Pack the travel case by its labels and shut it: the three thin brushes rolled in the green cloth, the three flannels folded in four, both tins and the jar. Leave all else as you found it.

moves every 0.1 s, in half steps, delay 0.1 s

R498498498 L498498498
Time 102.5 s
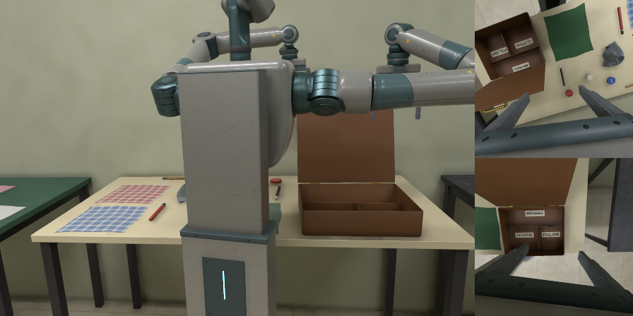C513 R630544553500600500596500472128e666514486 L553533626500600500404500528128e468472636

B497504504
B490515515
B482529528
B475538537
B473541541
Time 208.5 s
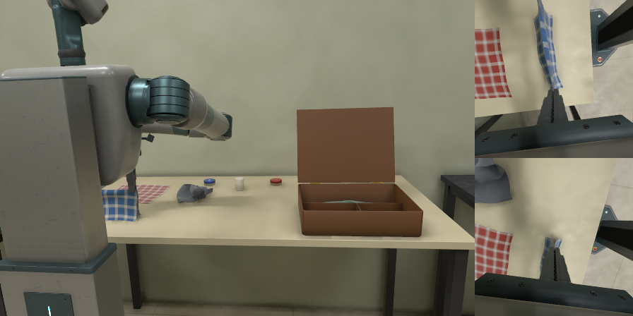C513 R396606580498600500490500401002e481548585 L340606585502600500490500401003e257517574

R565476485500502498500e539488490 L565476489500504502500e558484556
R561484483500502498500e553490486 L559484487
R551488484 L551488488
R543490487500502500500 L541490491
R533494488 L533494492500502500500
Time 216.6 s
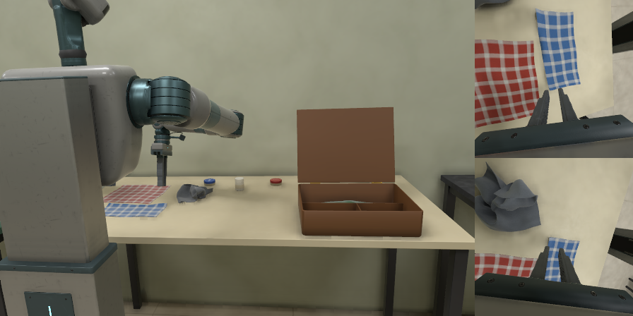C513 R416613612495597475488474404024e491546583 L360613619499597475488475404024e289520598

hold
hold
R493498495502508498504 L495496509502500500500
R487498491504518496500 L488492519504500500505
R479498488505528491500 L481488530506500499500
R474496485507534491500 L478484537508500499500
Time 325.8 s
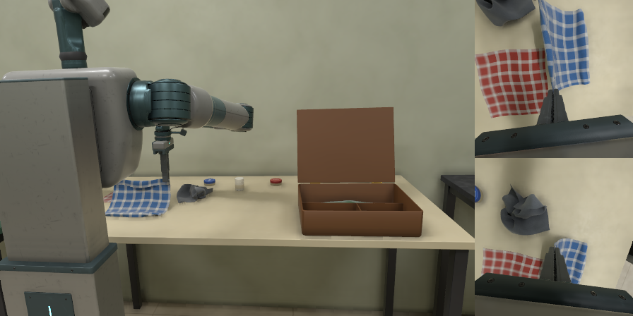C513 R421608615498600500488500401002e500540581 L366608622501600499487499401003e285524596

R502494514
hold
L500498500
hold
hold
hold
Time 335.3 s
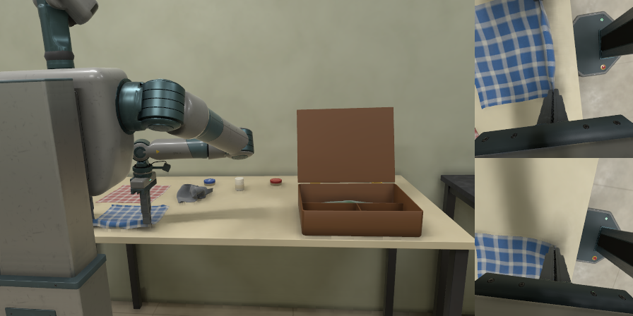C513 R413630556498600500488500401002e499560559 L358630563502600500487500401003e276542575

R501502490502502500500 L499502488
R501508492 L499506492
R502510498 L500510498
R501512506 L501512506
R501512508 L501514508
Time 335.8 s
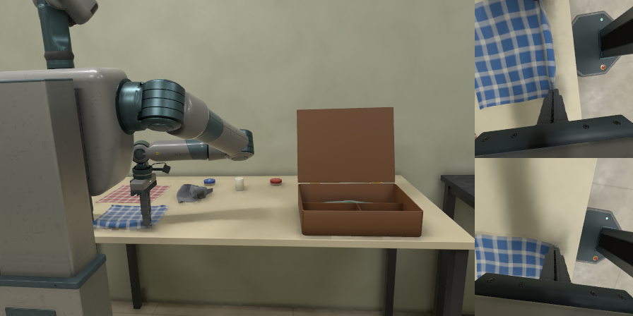C513 R413631555498600501487501401002e499561559 L358631562502600500487500401003e276543574

R503512510 L503512510500498500500
R503510510 L503510508
R503508508 L503506508
R503506506 L501504508
L501502506
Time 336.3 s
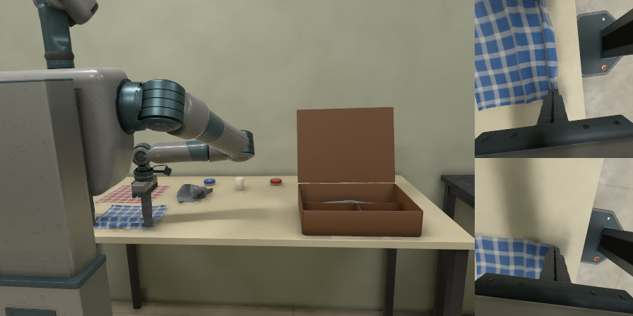C513 R413634557498600501487501401002e499562558 L358634564502600500488500401003e276544574

R500500502
hold
hold
hold
R502498498500500500514 L502498498500500500514
R501498494500500500507 L501498494500500500507
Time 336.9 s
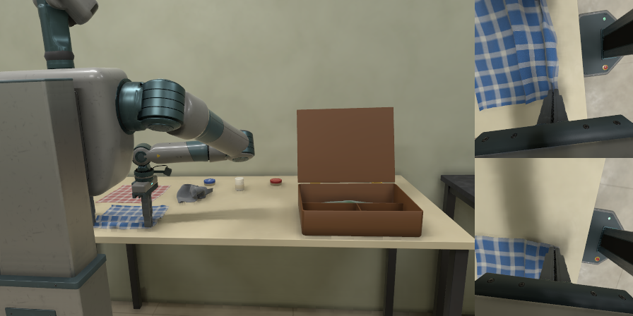C513 R413634558498600501487501401002e499562558 L358634565502600500488500401003e276544574

R501500492 L501498490500500500505
R501500488500500500504 L499498488
R499500488500500500509 L499500488500500500505
R498498486 L499502488
R498498486500500500505 L499504488500500500505
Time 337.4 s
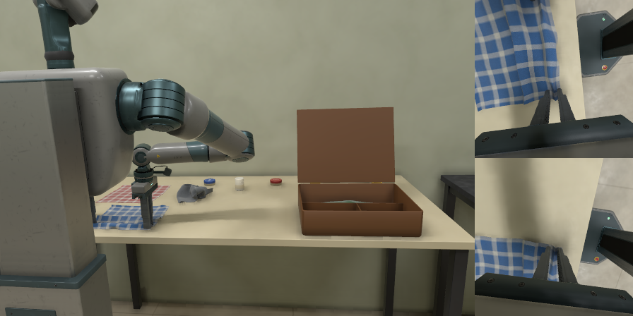C513 R413634557498600501487500401018e499563558 L358634563502600500488500401019e276545574

R501500488 L499504488
R501502488500500500505 L498504486500500500505
R499502488 L500506486
R499500488500500500505 L500508486500500500505
R499500488 L500506484
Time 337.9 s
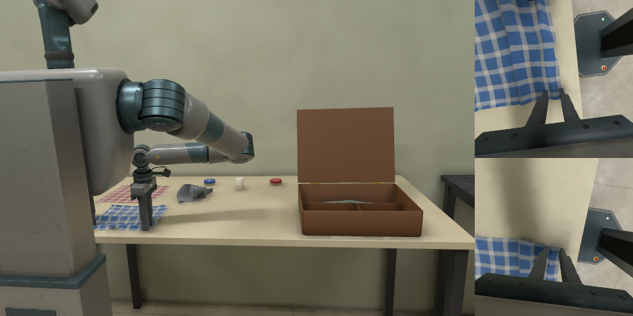C513 R413634554498600501487500401028e499564558 L358635561502600500488500401029e276546573

R501502488 L498504484
hold
hold
hold
hold
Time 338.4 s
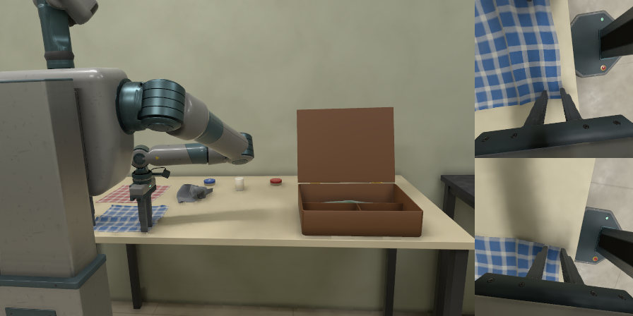C513 R413635553498600501487500401033e498564557 L358635559502600500488500401033e276546573

R500484498 L500488498
R500468500500498500504 L500470500
R501448508 L501450508500502500500
R502440518 L502440518500502500504
R506446536498500500500 L506446536
R508458551 L508456551
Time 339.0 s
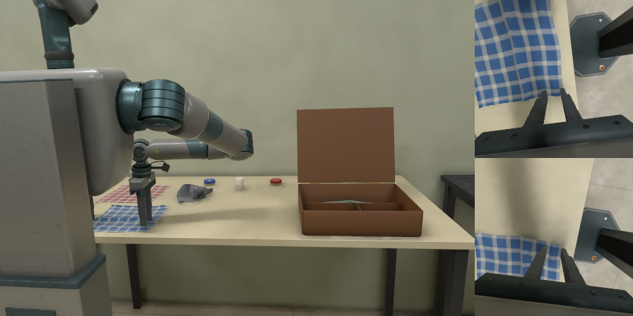C513 R413628554498600501488500401037e498560559 L358628561502600500487500401036e275542574

R509470561 L509470561500500502497e507464513
R509478563500500500503 L509478563e509468513
R509482559 L508482557
R508486553502500500497 L508486551
R507488546 L507486546
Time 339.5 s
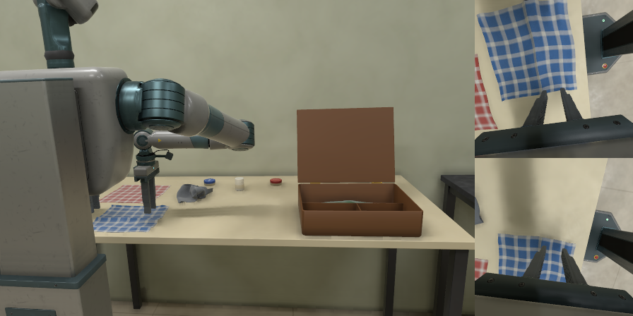C513 R414621566498600499488499401040e500553562 L359622573501600500487500401035e276535576

R506490538 L506490540
R505490532500500500500 L505490532500500500504
R505492526 L505492526
R504494516 L504494516
L503496508502500500497
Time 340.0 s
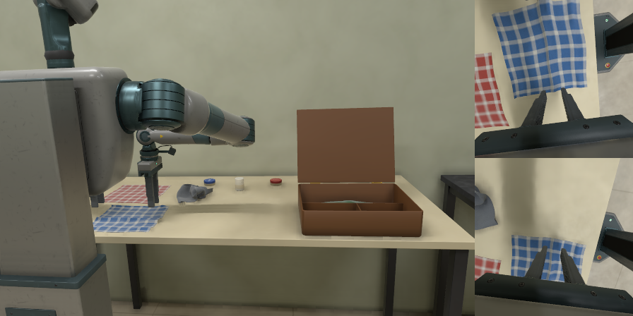C513 R416619575498600500488499401035e500550562 L360620581501600499487499401039e277533577

hold
hold
hold
hold
hold
R500516502500500500510 L500514500500500500510
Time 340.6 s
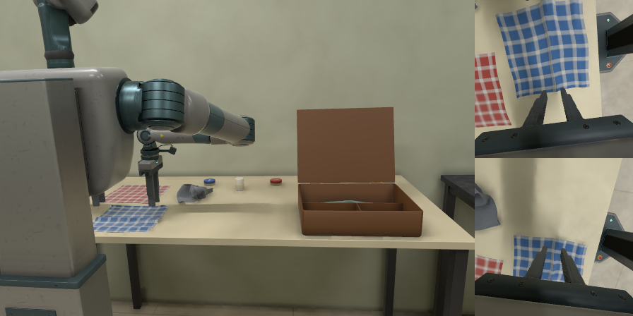C513 R416619576498600500488500401035e500550562 L360619583501600500487500401036e277533577

R500532504500500500515 L500530502500500500514
R498546504 L500544504
R500550504 L502548504
R500548502 L502548502500498500500
R502542500 L502542500e506518501
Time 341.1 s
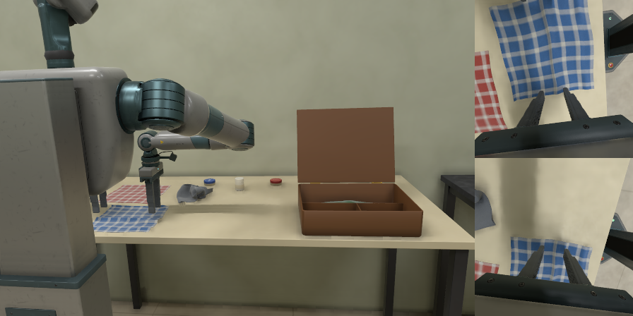C513 R416627577499600499488499401050e500554561 L360627584501600500487500401050e278537577

R500534498 L502534498e504518500
R500528498 L500526498e502512500
R500516498 L500516498
hold
R502500498502500500500
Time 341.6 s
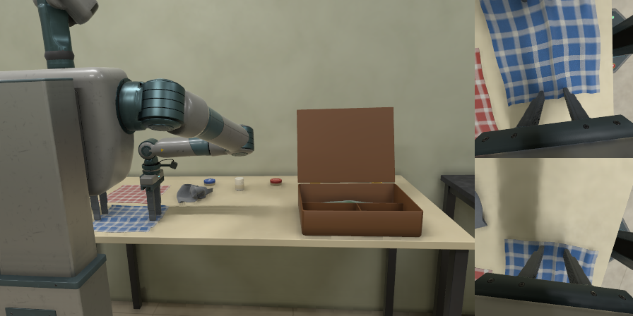C513 R415633577499600500488499401050e499558560 L360633584501600500488500401050e279540577

hold
L502498498
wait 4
R500500498 L500500498
R500502498 L500504498
L500506498
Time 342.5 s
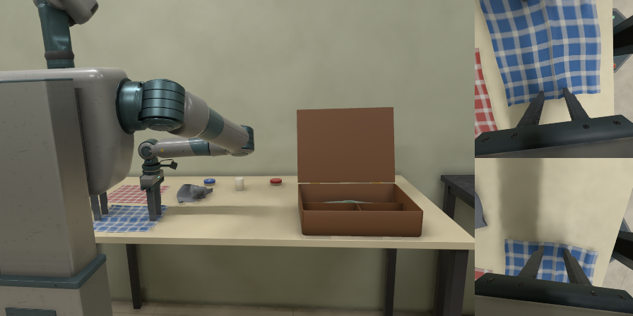C513 R416634577499600500488500401050e499558560 L361634584501600500488500401050e279540577

R502502498 L502508498
R502502498 L502506498
R502504498500500500494 L502508498500500500493
R502506498
R500506500 L502506498
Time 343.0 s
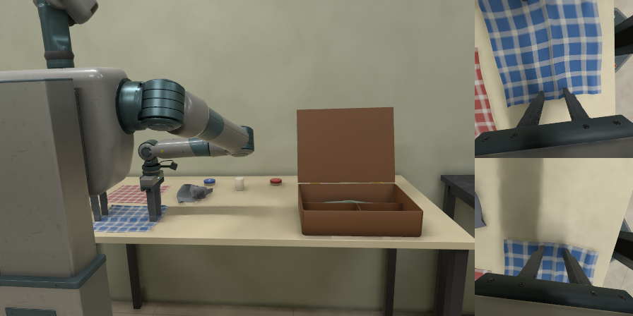C513 R416634577499600500488500401045e499558560 L361635584501600500488500401043e279541577

R500506500 L500504498
R500506500500500500493 L500504498500500498494
R500504500
R502504498500500502494 L500504498500500500495
R502502498
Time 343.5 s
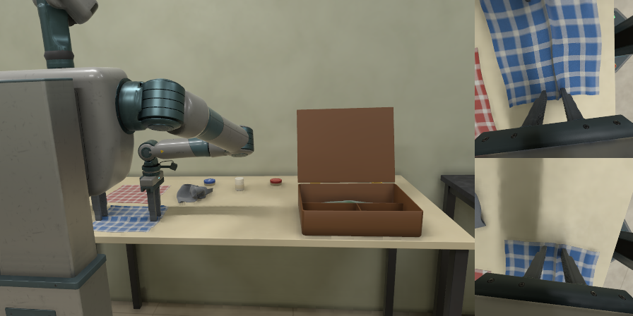C513 R415635577499600500488500401032e499559560 L361635584502600500488500401032e279541577

R502502498500500500494 L500506498500500500494
R502504498500500500500
R500504500500500500495 L500504498500500500494
hold
R502502500500500500493 L500504498500500500494
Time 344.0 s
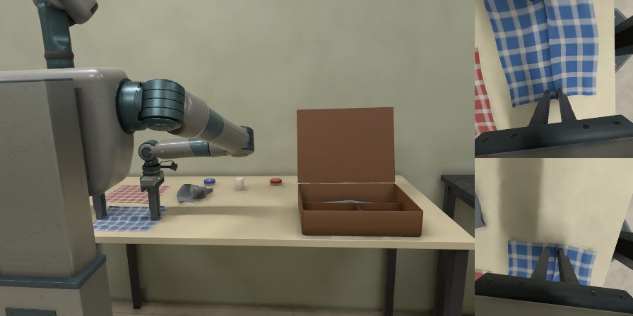C513 R416635577498600500488500401021e499559560 L361635584502600500488500401021e279541577

hold
R502504498500500500495 L500504498500500500495
hold
R502502500500500500497 L500506498500500500497
hold
